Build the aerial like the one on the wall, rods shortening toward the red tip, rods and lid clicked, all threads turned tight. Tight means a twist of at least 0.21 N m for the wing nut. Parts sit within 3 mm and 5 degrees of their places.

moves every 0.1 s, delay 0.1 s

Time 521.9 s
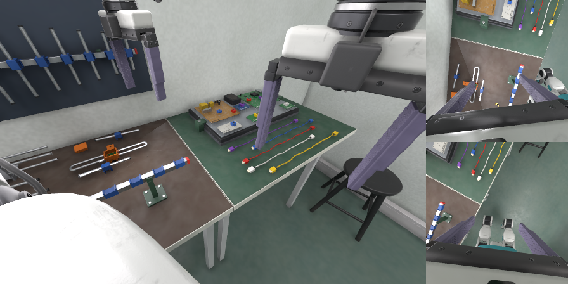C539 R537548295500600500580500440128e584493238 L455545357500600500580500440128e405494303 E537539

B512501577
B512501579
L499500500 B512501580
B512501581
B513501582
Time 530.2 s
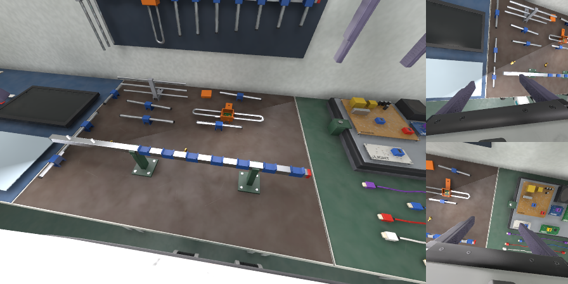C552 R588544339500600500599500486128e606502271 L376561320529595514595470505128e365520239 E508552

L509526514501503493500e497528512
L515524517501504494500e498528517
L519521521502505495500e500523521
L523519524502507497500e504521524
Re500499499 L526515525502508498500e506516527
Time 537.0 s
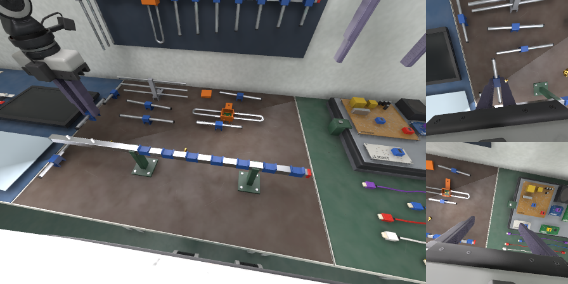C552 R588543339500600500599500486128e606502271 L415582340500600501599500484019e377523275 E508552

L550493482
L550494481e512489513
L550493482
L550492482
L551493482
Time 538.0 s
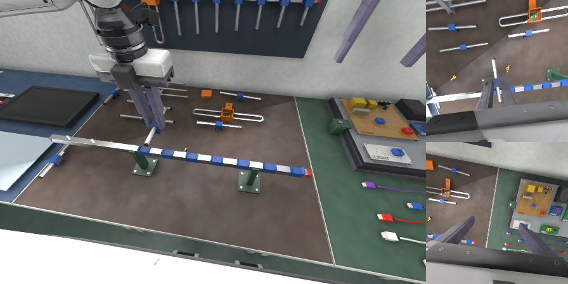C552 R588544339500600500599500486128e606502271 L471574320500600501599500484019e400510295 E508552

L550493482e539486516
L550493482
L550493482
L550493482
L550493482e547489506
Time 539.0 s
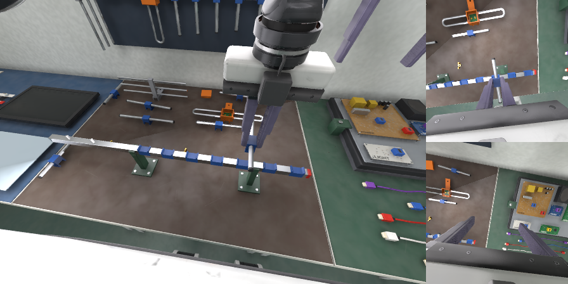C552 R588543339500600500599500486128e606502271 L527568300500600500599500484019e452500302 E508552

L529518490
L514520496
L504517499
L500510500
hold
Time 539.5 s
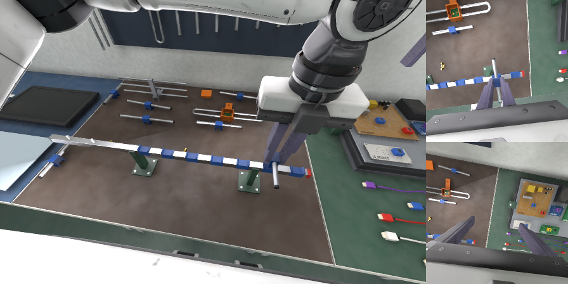C552 R588543339500600500599500486128e606502271 L535576297500600501599500484019e460504302 E508552

hold
hold
L500504500e501498499
L500508500
L500510500501500500500
L500511500
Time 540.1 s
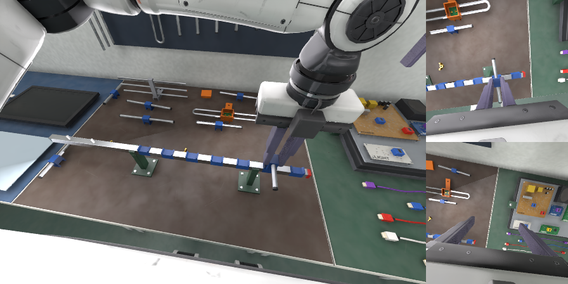C552 R588543339500600500599500486128e606502271 L535579297500600501599500484019e460504302 E508552

L500511500
L500510500
L500511500
L500514500
L500515500
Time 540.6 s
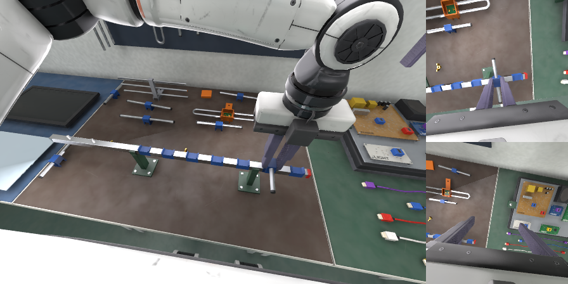C552 R588543339500600500599500486128e606502271 L535582297501600502599499484019e460506303 E508552

L500514500
hold
hold
L500506500
L500499500
L500498500
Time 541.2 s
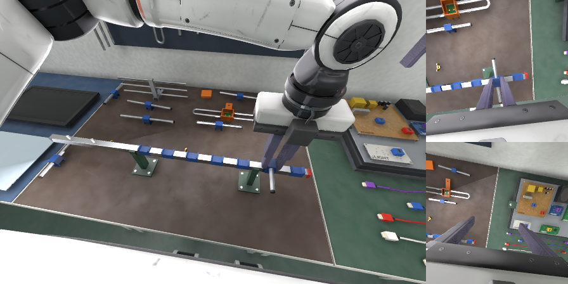C552 R589544339500600500599500486128e606502271 L535582297501600501599500484019e460506303 E508552

L500497500
hold
hold
L500497500500500500513
hold
hold
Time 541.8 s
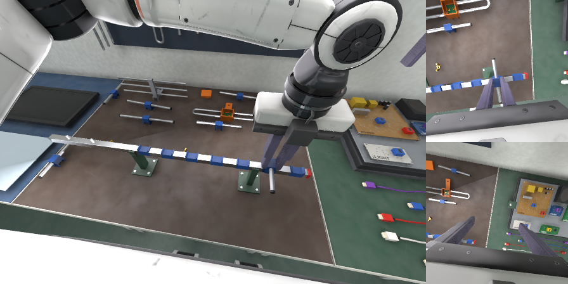C552 R588543339500600500599500486128e606502271 L535581297501600501599499484032e460505303 E508552

hold
hold
hold
hold
L500489500
L500476500500502500500
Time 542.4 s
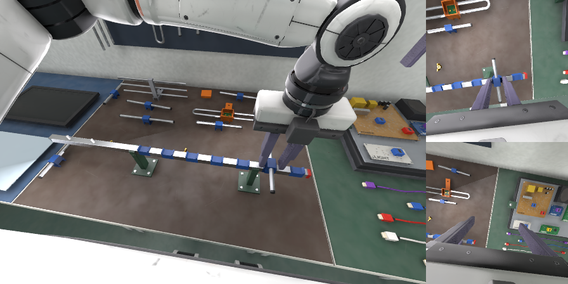C552 R588543339500600500599500486128e606502271 L535579297501600501599500484032e460505303 E508552

L498470504500508500500e496487495
L496471510499513500525
L494480520500516499500
L492493526500518498500
L491503529500519498500
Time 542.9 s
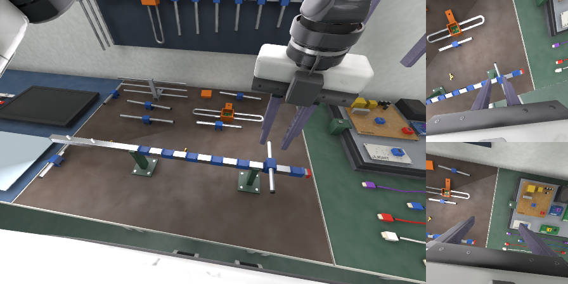C552 R588543339500600500599500486128e606502271 L532567305503600501592498460032e455503303 E508552

L491509530500519499500
L491512529501519499500
L492514527501518499500
L492514527501518499500
L492515527501519498500e492511505
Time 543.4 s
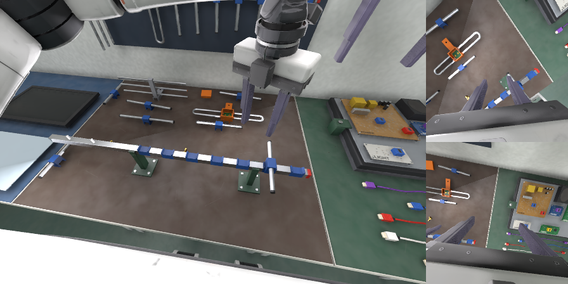C552 R588543339500600500599500486128e606502271 L527574320505600499572496431057e450511307 E508552

L492516527501519498500
L491516527502518498500
L492515527502518498500
L492515527502518498500
L492515526502519499500
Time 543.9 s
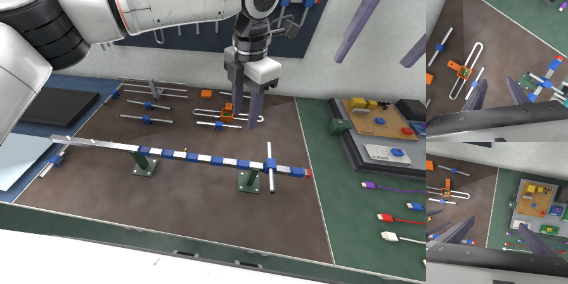C552 R588544339500600500599500486128e606502271 L522583337509600499540495408057e446519309 E508552

L492515526502519499500
L492516526501518498500
L492516527502518498500
L492515527503519498500
L493515526502519498500
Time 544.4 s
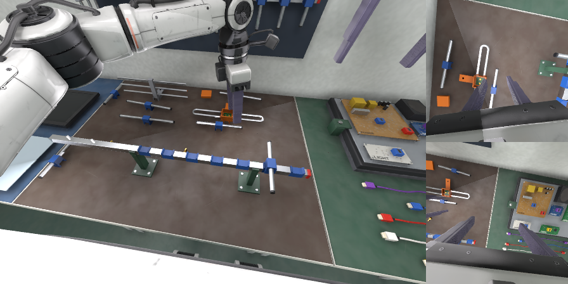C552 R588544339500600500599500486128e606502271 L518591350512599498508497400057e447527310 E508552

L493515526502517498500
L492515525503515498500
L493512521502511499500
L496508516501506500500
L498504508501502500500
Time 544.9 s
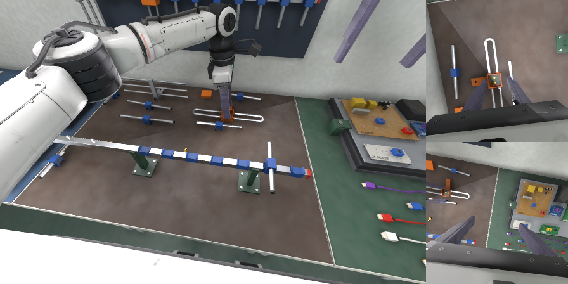C552 R588544339500600500599500486128e606502271 L514598362514599497484499401057e453532310 E508552

hold
L499500501
hold
L501501500
L502507499
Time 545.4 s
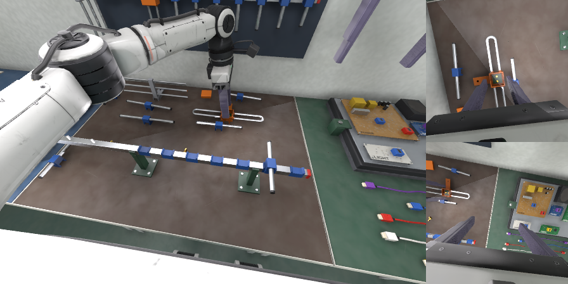C552 R588544339500600500599500486128e606502271 L514599363514599498484500401057e453533310 E508552

L502514499e501503499
L501513500
L501507500
L501503500
hold
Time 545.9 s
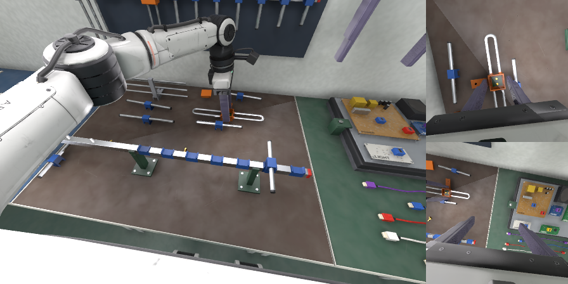C552 R588543339500600500599500486128e606501271 L515603363514599498484500401057e453534310 E508552

hold
L500500499500500500460
L500500499500500500460
L500500500500500500460
L500500501500500500460
L500500500500500500490
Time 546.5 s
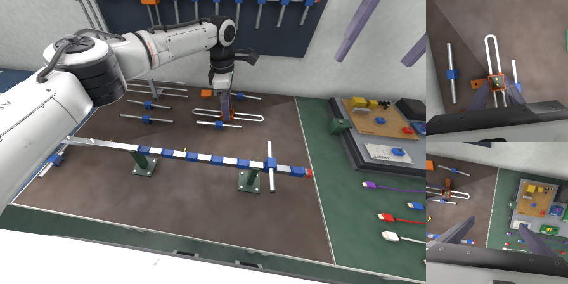C552 R588543339500600500599500486128e606501271 L515603363514599498484500401043e453534310 E508552

L500500500500500500490
L500500500500500500490
hold
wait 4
L498488500500499500500
L495476499500498500500
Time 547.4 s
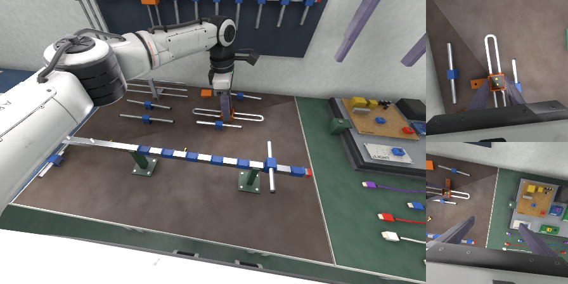C552 R588543339500600500599500486128e606501271 L515602363514599498485500401043e453533310 E508552

L488468496500492501500
L482468491499486501500
L476472486499482501500
L473478482499481501500e461483498
L471483481499482501500e462485496
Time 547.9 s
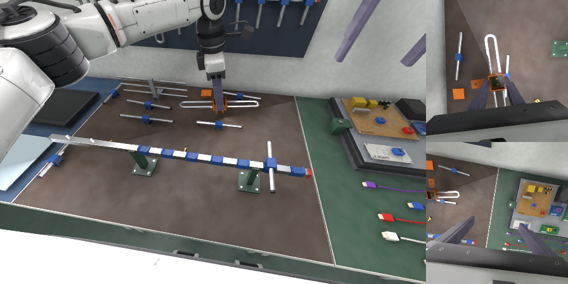C552 R588543339500600500599500486128e606502271 L504586357512599502511501401043e436524310 E508552

L469487479498482501500e463488494
L469491478498481501500
L469492478499481501500
L468493478499481501500
L468493478499481501500
